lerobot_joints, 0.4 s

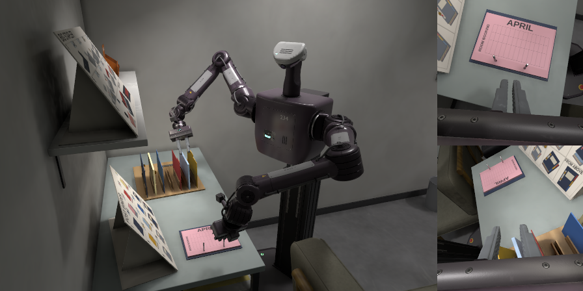R joints 23 133 -66 119 -2 55 76, 318 -408 226, 31 66 -68, 74 -62 -26, 30. L joints 95 34 -111 80 -54 34 -144, 531 81 121, -15 -50 -85, -96 29 0, 7. Torso joints 740. Base. Camera 1115 687 834, -63 -67 -40, -73 68 0
{"right_j1.pos": 22.5, "right_j2.pos": 132.7, "right_j3.pos": -65.6, "right_j4.pos": 119.0, "right_j5.pos": -2.2, "right_j6.pos": 55.0, "right_j7.pos": 76.4, "right_grip.pos": 27, "left_j1.pos": 94.6, "left_j2.pos": 33.7, "left_j3.pos": -111.2, "left_j4.pos": 80.1, "left_j5.pos": -53.7, "left_j6.pos": 33.6, "left_j7.pos": -143.6, "left_grip.pos": 7, "t1.pos": 740.4, "forward.pos": 0.0, "left.pos": 0.0, "turn_left.pos": 0.0}

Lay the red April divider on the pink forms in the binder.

{"right_j1.pos": 9.7, "right_j2.pos": 135.4, "right_j3.pos": -60.9, "right_j4.pos": 110.8, "right_j5.pos": -1.6, "right_j6.pos": 56.2, "right_j7.pos": 60.0, "right_grip.pos": 27, "left_j1.pos": 94.5, "left_j2.pos": 33.7, "left_j3.pos": -111.2, "left_j4.pos": 80.1, "left_j5.pos": -53.7, "left_j6.pos": 33.6, "left_j7.pos": -143.6, "left_grip.pos": 8, "t1.pos": 740.7, "forward.pos": -0.1, "left.pos": -0.1, "turn_left.pos": 0.0}
